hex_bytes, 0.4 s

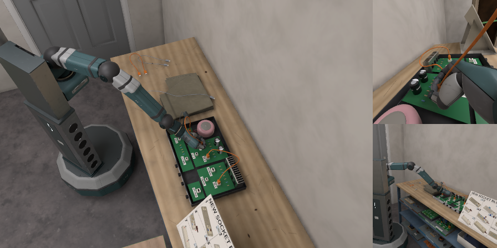R 98 1358 781, 74 63 22, 32 -4 -95, 0, tips 19 40 104, 20 50 105, 7 45 62. Base. Camera 1410, 0 83 55, 100 0 0

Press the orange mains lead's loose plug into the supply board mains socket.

8037FE7F2800800800FFF80C8447E88127C37E9800800800800800800
